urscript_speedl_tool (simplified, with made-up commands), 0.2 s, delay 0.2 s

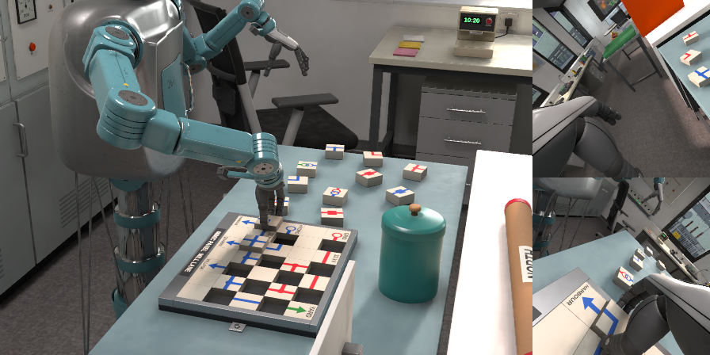R 14 746 1530, 1 100 0, 29 -1 96, 44, tips 16 15 124, 21 74 125, 4 74 125. L 64 607 2261, 0 100 0, -99 0 -14, 96, tips 15 12 123, 21 -106 124, 4 -106 125. Base. Camera 789, 0 39 92, 100 -1 0

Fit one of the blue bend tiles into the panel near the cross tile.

right: speedl(in_tool([0.000, 0.001, -0.036, 0.00, 0.00, 0.00]), a=5)
right: rq_move(124)
right: set_thumb([-0.001, -0.010, 0.000])
right: set_index([-0.002, 0.012, 0.001])
right: set_middle([0.001, 0.009, -0.001])
left: speedl(in_tool([0.000, 0.000, 0.000, 0.00, 0.00, 0.00]), a=5)
left: rq_move(0)
left: set_thumb([0.000, 0.000, 0.000])
left: set_index([0.000, 0.000, 0.000])
left: set_middle([0.000, 0.000, 0.000])
set_base([0.000, 0.000, 0.00])
